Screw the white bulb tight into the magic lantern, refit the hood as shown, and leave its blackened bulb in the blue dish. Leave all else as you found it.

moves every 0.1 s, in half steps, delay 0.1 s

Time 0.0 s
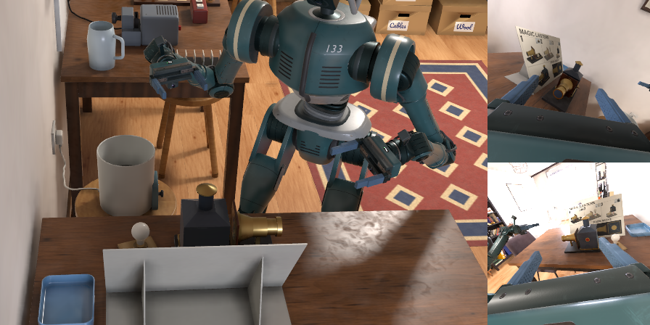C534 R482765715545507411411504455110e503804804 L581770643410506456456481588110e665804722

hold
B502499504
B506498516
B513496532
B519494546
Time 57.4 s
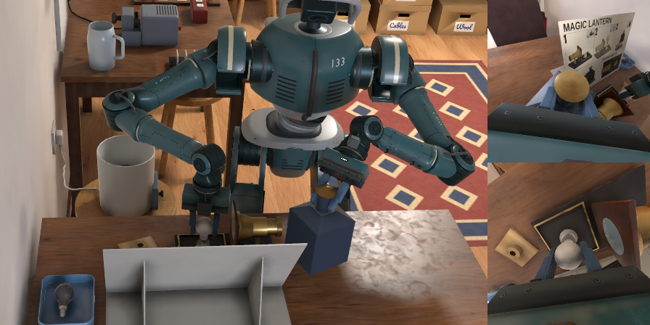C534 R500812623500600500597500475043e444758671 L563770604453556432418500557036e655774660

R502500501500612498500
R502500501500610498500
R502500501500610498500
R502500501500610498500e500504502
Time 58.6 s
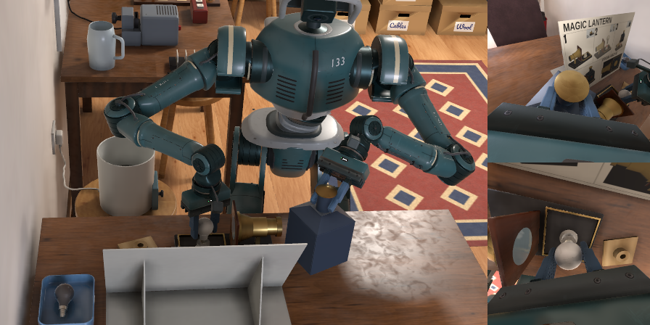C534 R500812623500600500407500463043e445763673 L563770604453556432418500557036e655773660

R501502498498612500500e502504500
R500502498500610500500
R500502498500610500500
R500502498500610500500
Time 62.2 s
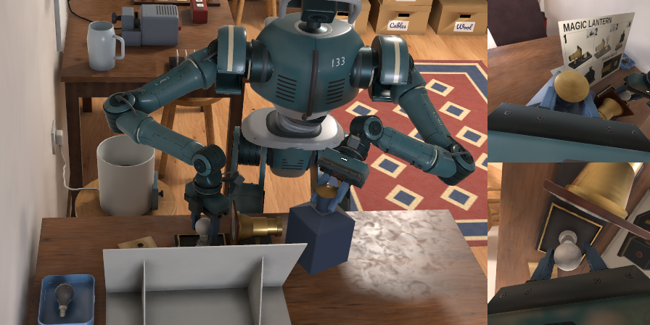C534 R501813623500600500584500446053e444758672 L564770604453556432418500557036e655773660

R500500500500390502500
R500500500500398500500
R500500500500438500500
R500498500500478500500
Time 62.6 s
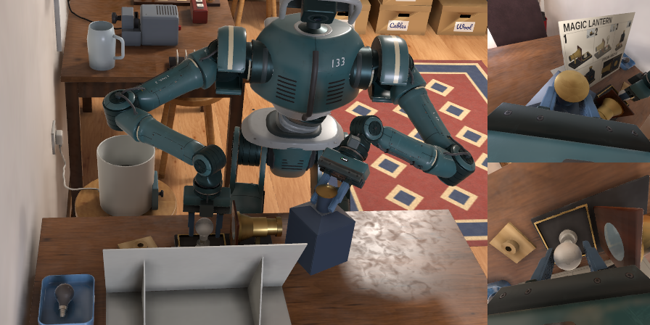C534 R501813623500600500598500520053e443756671 L564770604453556432418500557036e655774660

hold
R500500500
R500500500500502500487
R500500500500506500500
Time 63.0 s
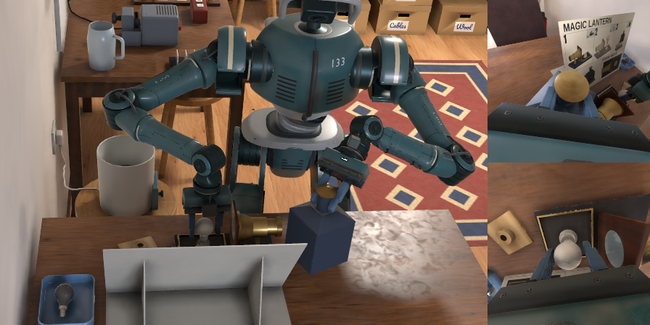C534 R501812623500600500597500524053e443756671 L563770604453556432418500557036e655774660

R500500500500518500500
R502500501500554500500
R502500501500592500500
R502500501500606500500
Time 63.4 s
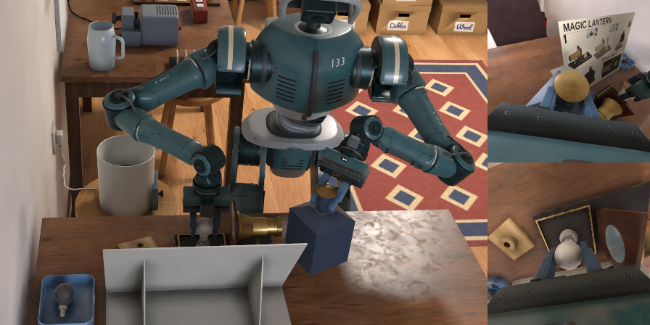C534 R500813623500600500600500495043e444757671 L563770604453556432418500557036e655774660

R502500501500610498500
R504500501500610498500
R504500501500612498500
R504502501500612498500
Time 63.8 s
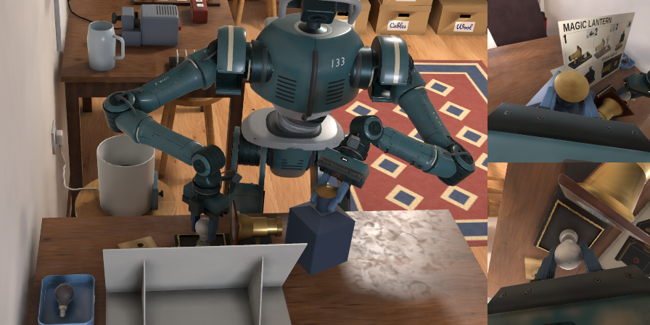C534 R500813623499600500564501423043e444759672 L563770604453556432418500557036e655774660

R506502500498612499500
R506502500498610499500
R506502499498610499500
R506502499498610499500
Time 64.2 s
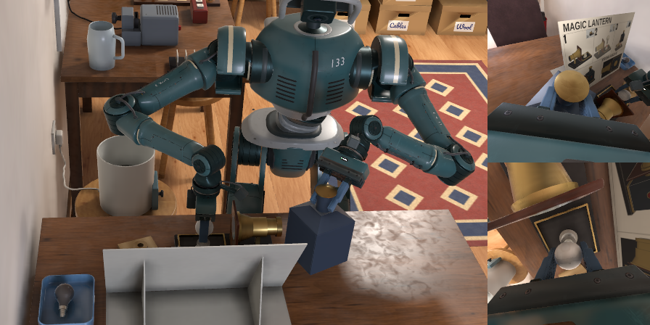C534 R500813623499600501485501401043e444761672 L563770604453556432418500557036e655774660

R506502499498610499500e500504502
R505502497498612499500
R505502497498610499500
R505502497498610499500
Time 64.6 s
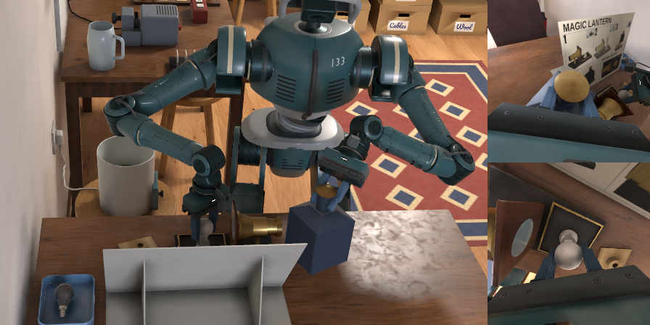C534 R500813623500600501417500445043e445762673 L563770604453556432418500557036e655773660

R503502497500610498500
R503502497500612498500
R503502497500612500500
R503502497500610498500
